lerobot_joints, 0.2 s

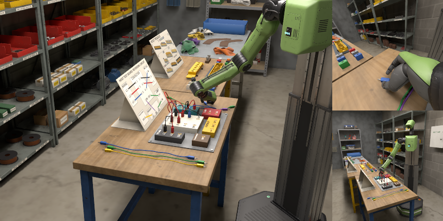R joints 1 29 60 -108 -161, 195 -519 824, -20 -64 -74, -95 30 0, 13, tips 15 27 124, 15 67 126, 6 43 74, -10 40 66. Torso joints 855. Base. Camera 1469 1202 1676, -46 -79 -40, -87 50 1
{"j1.pos": 0.9, "j2.pos": 29.2, "j3.pos": 60.2, "j4.pos": -108.2, "j5.pos": -161.1, "grip.pos": 14, "thumb_x.pos": 15.0, "thumb_y.pos": 27.1, "thumb_z.pos": 124.0, "index_x.pos": 15.3, "index_y.pos": 67.4, "index_z.pos": 126.2, "middle_x.pos": 6.0, "middle_y.pos": 43.3, "middle_z.pos": 74.4, "ring_x.pos": -9.7, "ring_y.pos": 39.9, "ring_z.pos": 65.7, "t1.pos": 854.5, "forward.pos": 0.0, "left.pos": 0.0, "turn_left.pos": 0.0}

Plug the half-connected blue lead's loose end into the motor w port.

{"j1.pos": 1.6, "j2.pos": 29.0, "j3.pos": 58.2, "j4.pos": -107.0, "j5.pos": -161.7, "grip.pos": 14, "thumb_x.pos": 14.3, "thumb_y.pos": 27.1, "thumb_z.pos": 124.0, "index_x.pos": 15.6, "index_y.pos": 67.1, "index_z.pos": 126.1, "middle_x.pos": 6.0, "middle_y.pos": 43.3, "middle_z.pos": 74.6, "ring_x.pos": -9.7, "ring_y.pos": 40.4, "ring_z.pos": 65.3, "t1.pos": 854.5, "forward.pos": -0.2, "left.pos": 0.0, "turn_left.pos": 0.0}
